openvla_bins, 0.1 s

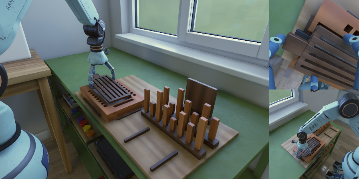R -182 -58 911, -2 85 52, 58 43 -69, 124, tips 0 -69 148, 61 36 147, -61 35 147. Base. Camera 466, -2 -88 -47

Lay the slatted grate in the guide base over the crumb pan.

128 129 130 128 128 127 195 128 128 128 128 128 128 128 128 128 128 128 128
